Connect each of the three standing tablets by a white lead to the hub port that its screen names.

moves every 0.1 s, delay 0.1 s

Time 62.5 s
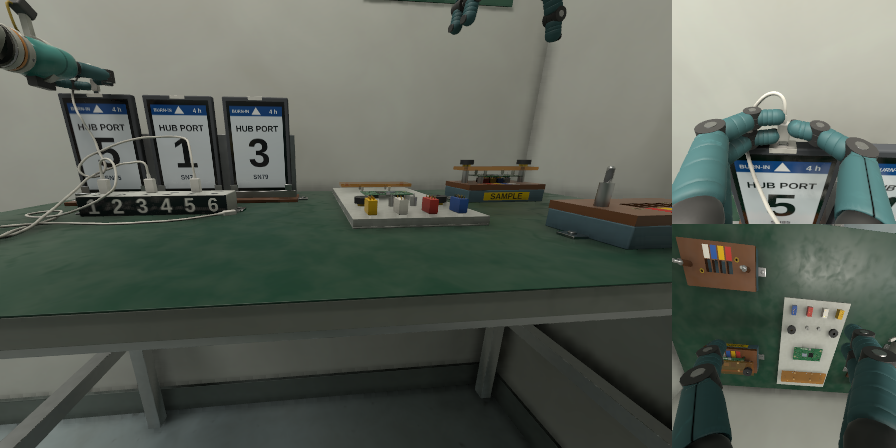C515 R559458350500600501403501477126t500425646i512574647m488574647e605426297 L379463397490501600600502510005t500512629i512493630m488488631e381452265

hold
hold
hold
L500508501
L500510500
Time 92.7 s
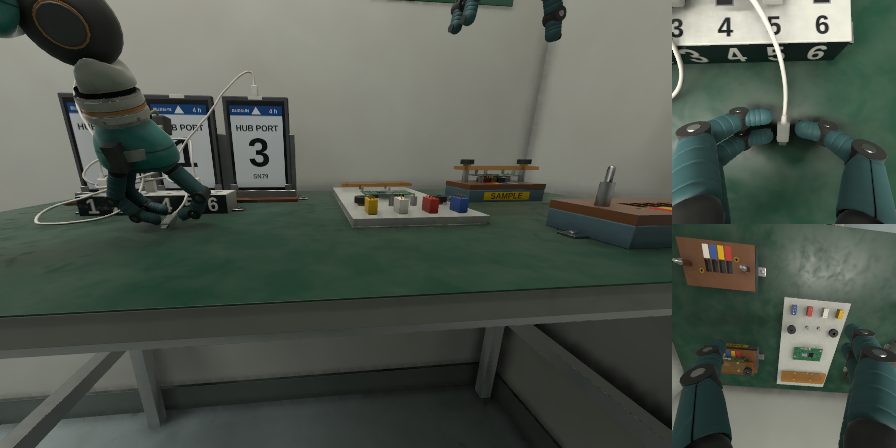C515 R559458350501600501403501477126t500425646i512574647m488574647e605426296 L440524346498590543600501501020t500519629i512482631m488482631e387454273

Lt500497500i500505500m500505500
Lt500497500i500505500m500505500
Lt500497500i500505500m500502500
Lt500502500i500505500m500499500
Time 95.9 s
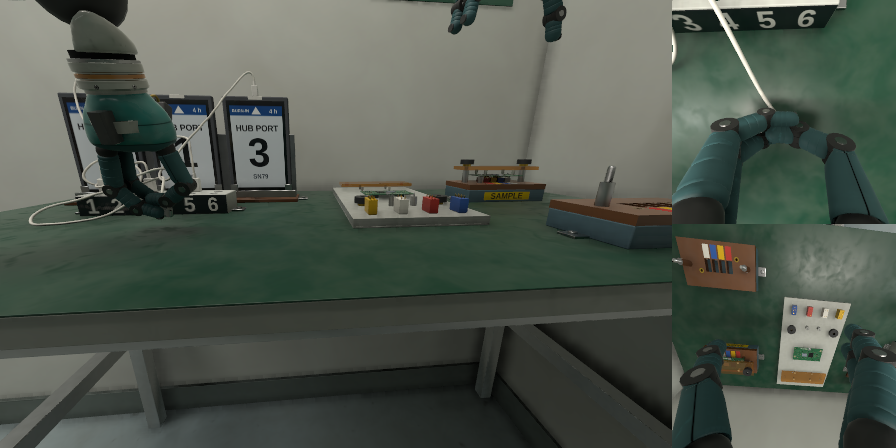C515 R559458350501600501403501477126t500425646i512574647m488574647e605426296 L444519336499596526600501501000t500492621i512505626m488500634e388451273

L511505471487500499500
L511505471488500500500
L510505474490500500500
L509505478493500499500
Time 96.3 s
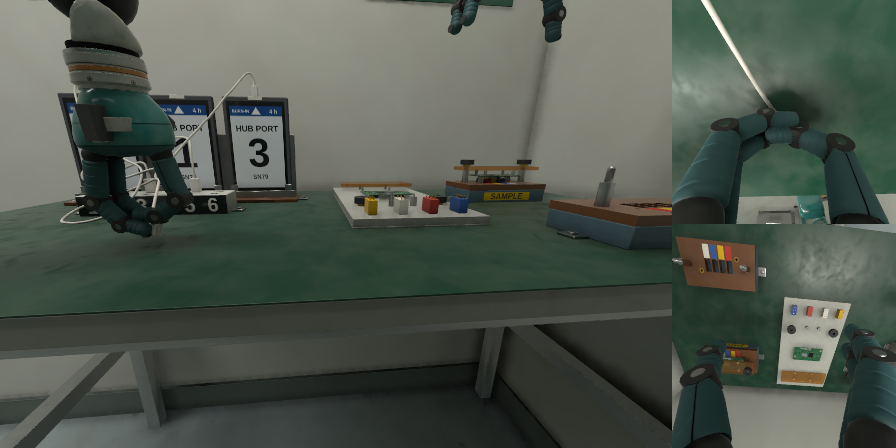C515 R559458350501600501403501477126t500425646i512574647m488574647e605426296 L448522323499600508600501501000t500492621i512505626m488500634e390450274

L507506482495500499500
L504505487
L502504493
hold
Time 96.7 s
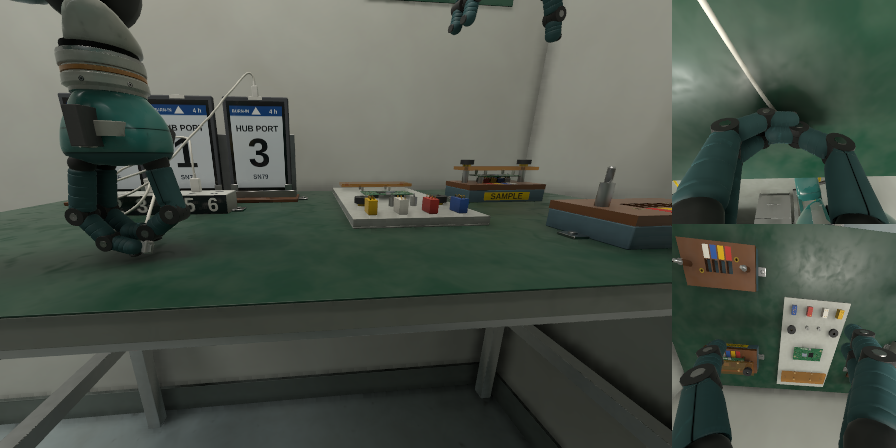C515 R559458350501600501403501477126t500425646i512574647m488574647e605426296 L451524315500600500600500501000t500492621i512506626m488500634e390451275

L500501499t500494495i500510493m500517485
Lt500505502i500498499m500504492
L500501500t500521508i500483504m500487498
Lt500524510i500480504m500480499
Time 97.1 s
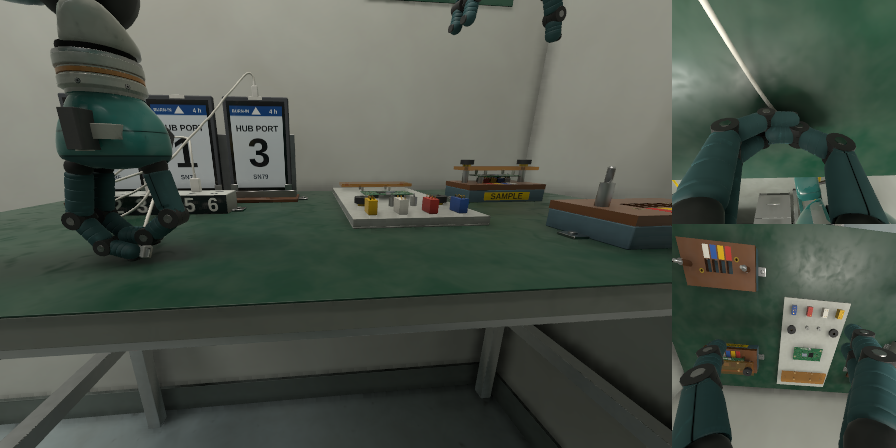C515 R559458350500600501403501477126t500425646i512574647m488574647e605426296 L452525314500600500600500501000t500492620i512506626m488500634e389452275

Lt500525511m500482497
Lt500522510i500481506m500490498
Li500482506m500497499
Li500491502
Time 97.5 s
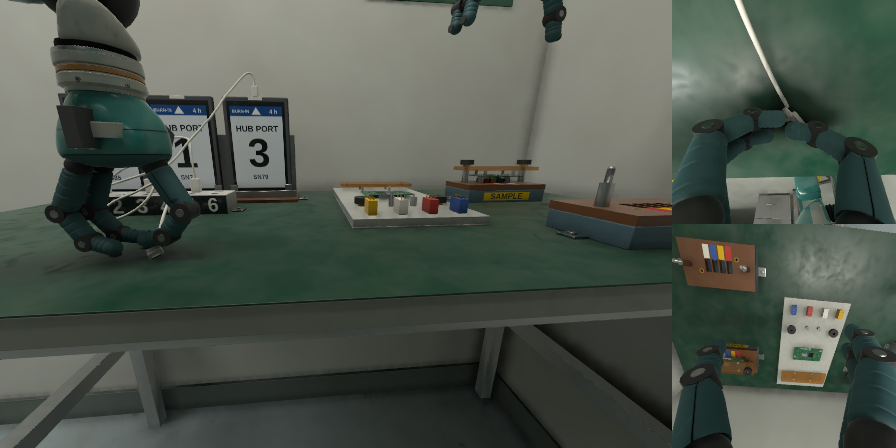C515 R559458350500600501403501477126t500425646i512574647m488574647e605426296 L452525314500600500600500501011t500514628i512490628m488481631e389452275

Lt500505502
Lt500505502
hold
L500501500
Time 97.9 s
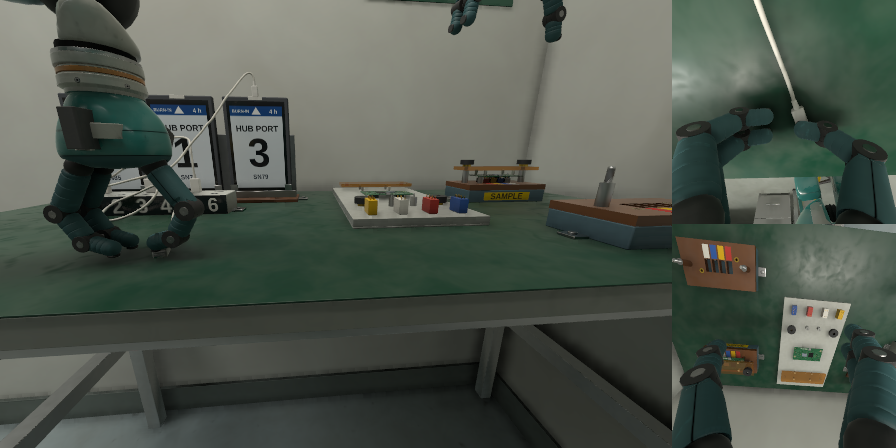C515 R559458350500600501403501477126t500425646i512574647m488574647e605426296 L452525314500600500600500501021t500519628i512481630m488481631e389452275

L500499500t500503503
L500496500
L500492501500497500500
L500490501500491500500t500499501
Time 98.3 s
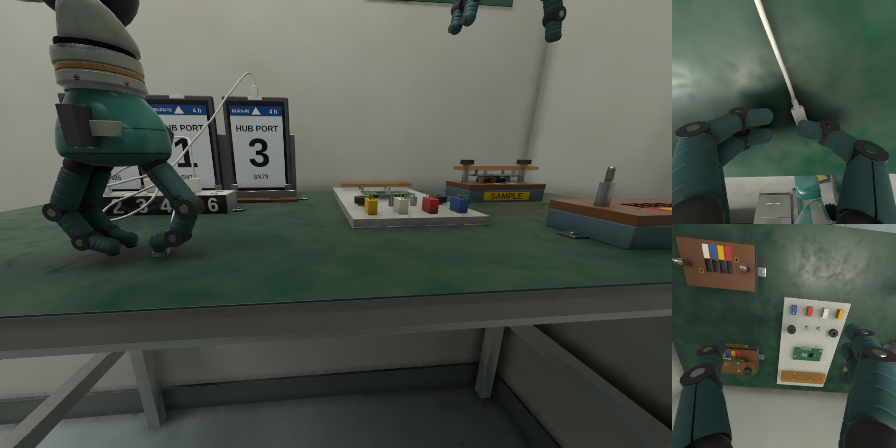C515 R559459350501600501403501477126t500425646i512574647m488574647e605426296 L452524314500600500600500501024t500522630i512481630m488481631e389451275

L500489501500486500500t500497499
L500489501500484501500e502491499
L500489501500484501500e502491499
L500489501500484500500t500499499e501492498
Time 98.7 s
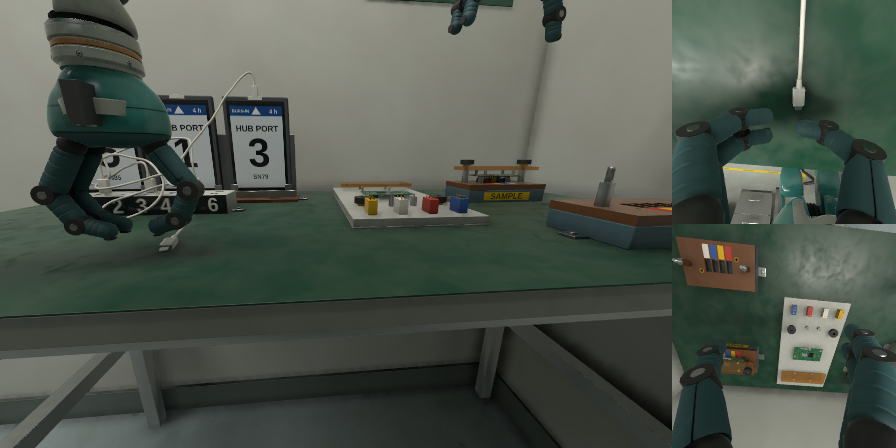C515 R559458350501600501403501477126t500425646i512574647m488574647e605426296 L452519314500600500598500519022t500520630i512481630m488481631e390449274

L500490501500484500500e500494498
L500490501500484500500e501492498
L500491501500487500500e501495499
L500495501500493500500e500497499
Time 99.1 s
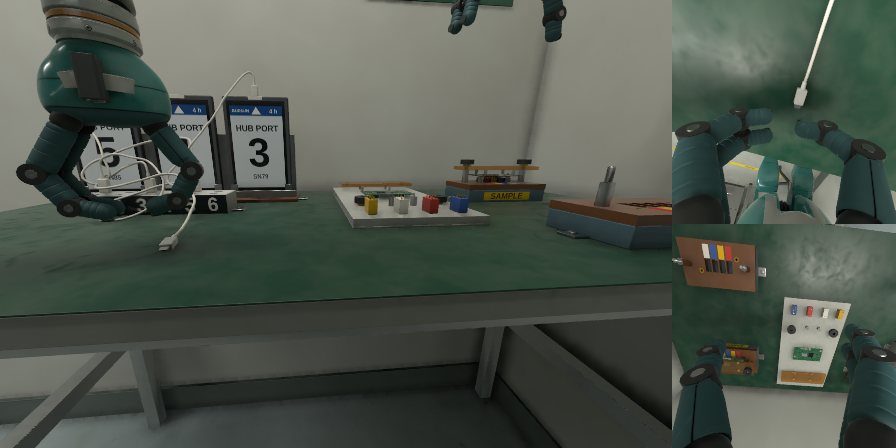C515 R559458350501600501403501477126t500425646i512574647m488574647e605426296 L452515315500600500591500541021t500519630i512481630m488481631e390445273

hold
hold
hold
L502508508501507500500
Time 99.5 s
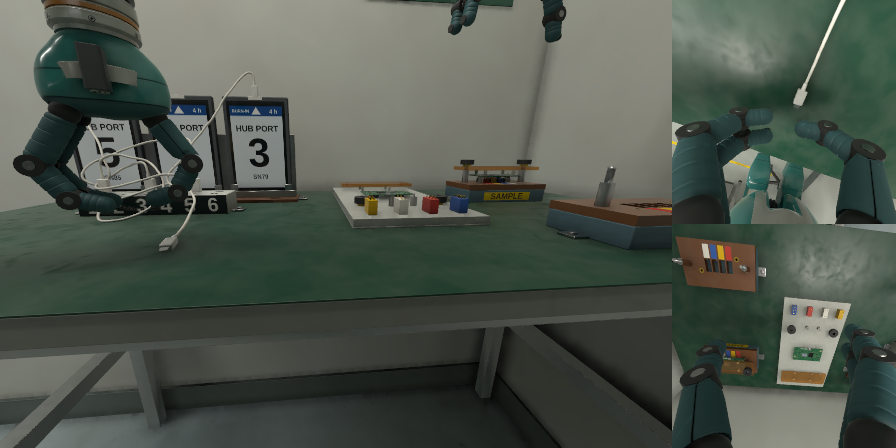C515 R559458350501600501403501477126t500425646i512574647m488574647e605426296 L452514315500600500588500547021t500519630i512481630m488481631e390445273

L504516515502514501500
L506520518502516501500
L506520517502515501500
L503519511502510500500
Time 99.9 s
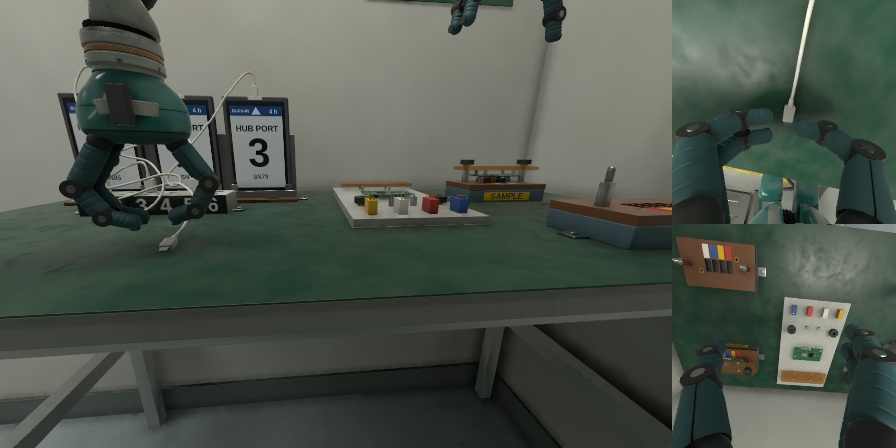C515 R559459350501600501403501477126t500425646i512574647m488574647e605426296 L454520321499600502595500530021t500519630i512481630m488481631e393448277

L501517504
L500514500
L500510499
hold
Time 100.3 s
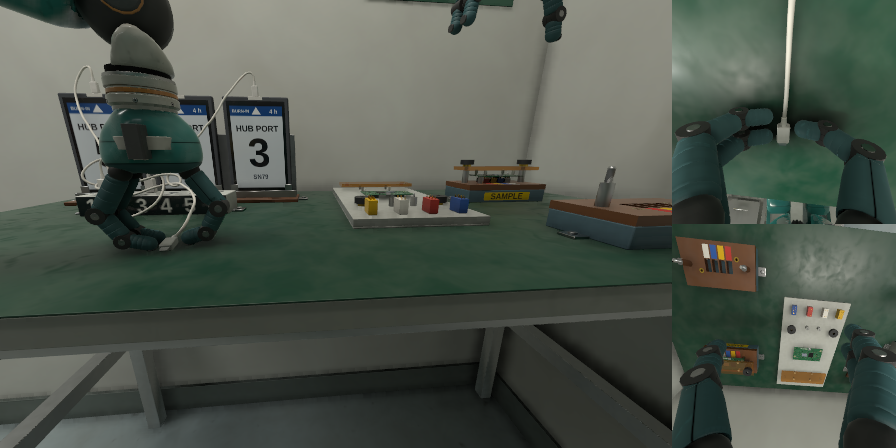C515 R559458350501600501403501477126t500425646i512574647m488574647e605426296 L454526323499600504597500524021t500519629i512481630m488481630e394452279

hold
hold
Lt500496500i500504500m500504501
hold
Li500504500
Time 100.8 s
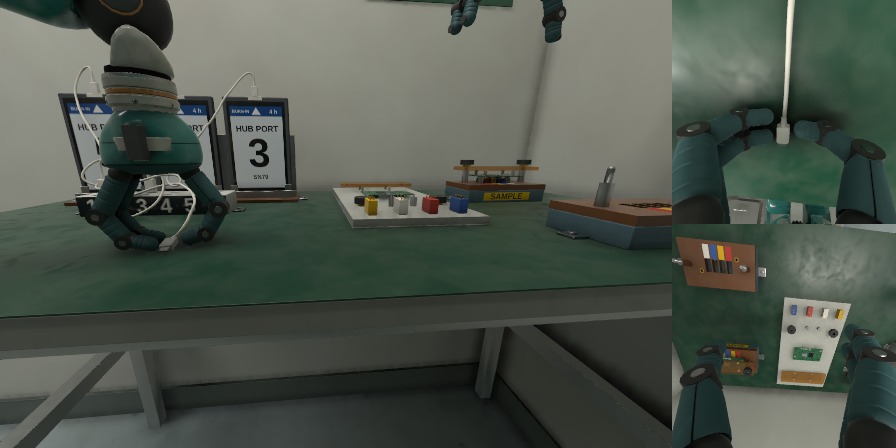C515 R559459350500600501403501477126t500425646i512574647m488574647e605426297 L454526323500600504597499524018t500518629i512483630m488483629e394452279

Lt500497501i500504501m500504502
Li500504501
Lt500498501i500504501m500504502
L500505500t500497500i500505500m500504501
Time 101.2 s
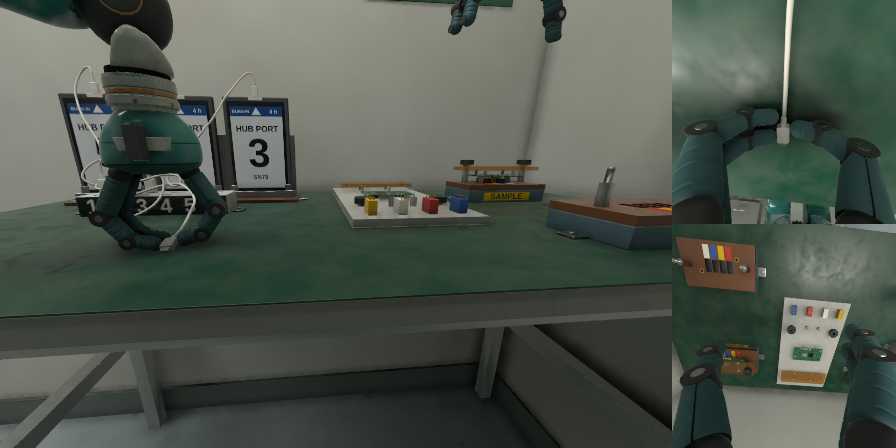C515 R559458350500600501403501477126t500425646i512574647m488574647e605426297 L454526323500600504597499524011t500514629i512487631m488486630e394452279

Lt500501500i500505500m500499501
Li500502500
Lt500492495i500506496m500507497
Lt500483490i500513492m500513493
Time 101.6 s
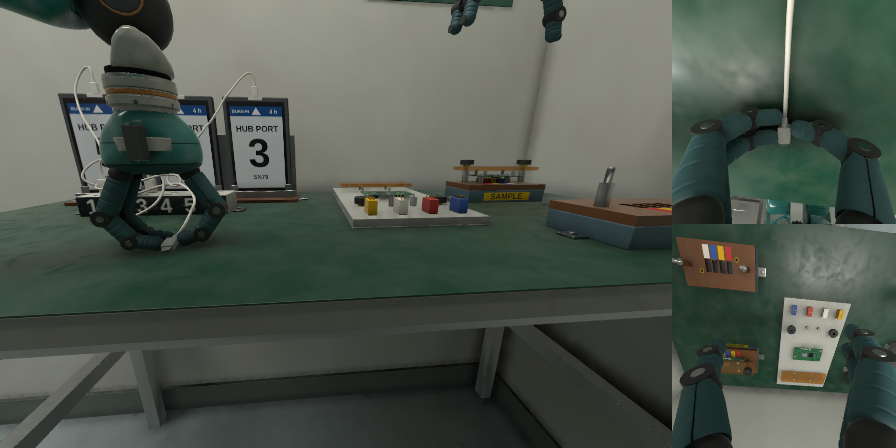C515 R559458350500600501403501477126t500425646i512574647m488574647e605426297 L454527323499600504597500524009t500515629i512491630m488487629e394452279

Lt500478484i500518488m500519489
L500502500t500480485m500518490
L500498500t500481486
L500494500
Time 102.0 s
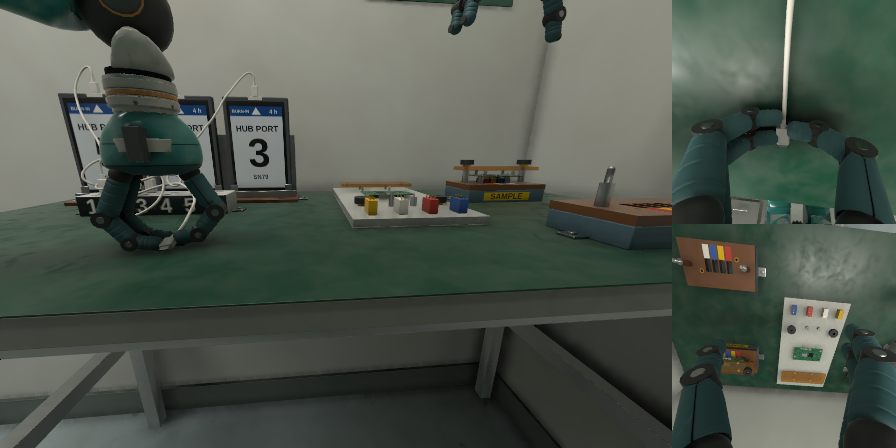C515 R559458350501600501403501477126t500425646i512574647m488574647e605426296 L454527323499600504597500524004t500511627i512491629m488488628e394453279

L500489500m500519490
L500486500
L500485500
L500488500
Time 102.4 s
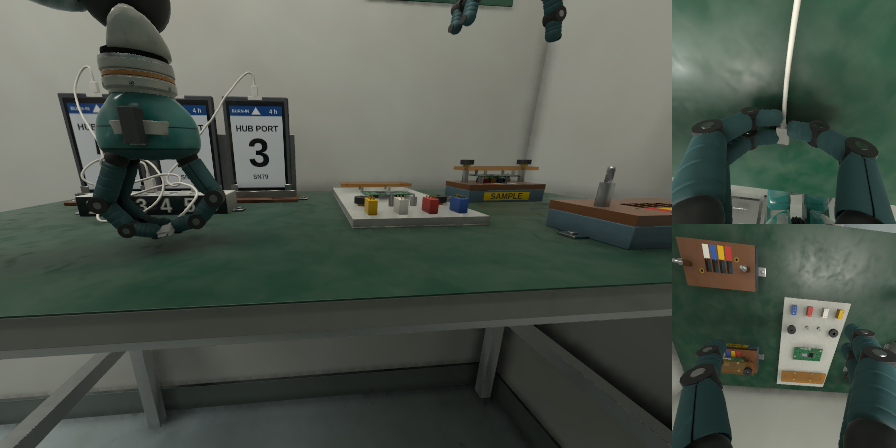C515 R559458350500600501403501477126t500425646i512574647m488574647e605426296 L454522323500600504597499524004t500511627i512491629m488488630e394451279

L500494500t500480486i500518489
hold
hold
L499485501503501498500i500519488m500520488
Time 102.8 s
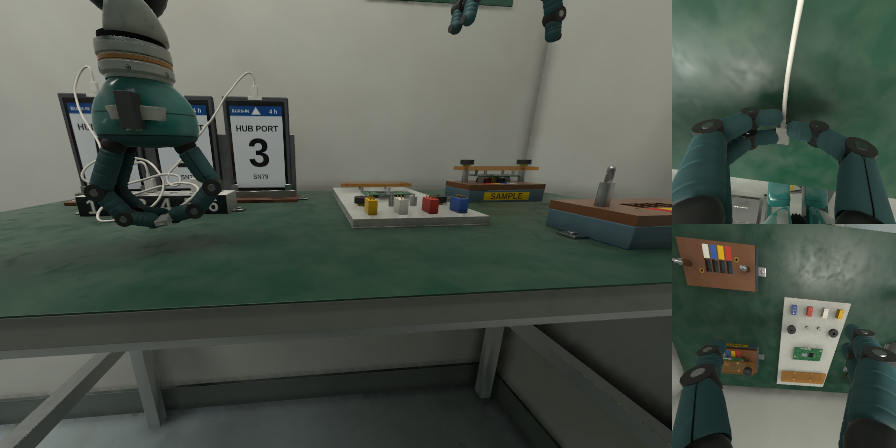C515 R559458350500600501403501477126t500425646i512574647m488574647e605426296 L454520323500600504597500524004t500511627i512491630m488488630e394449278

L497470503507503494500e486487483
L492457508512505485500e474487469
L487453513515506477500
L484455517517505474500
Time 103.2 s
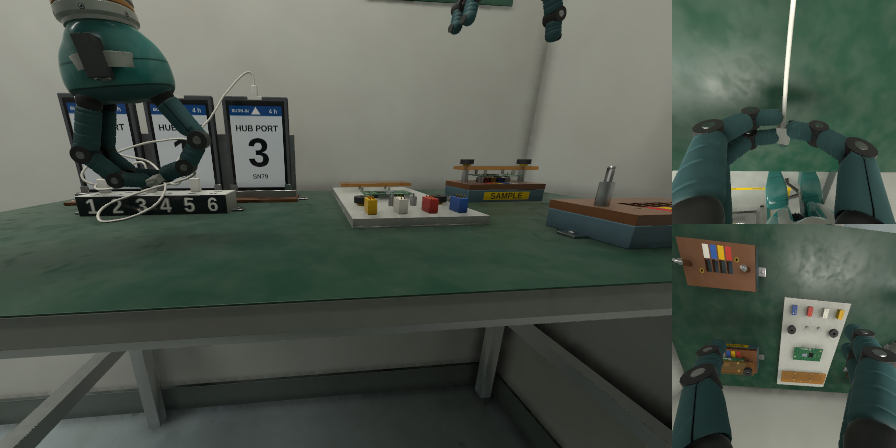C515 R559458350500600501403501477126t500425646i512574647m488574647e605426296 L452506326515597516597482518004t500511627i512491630m488488630e388445271

L484461519519504474500
L485467519521502475500
L485472520523501477500
L485475521525500478500
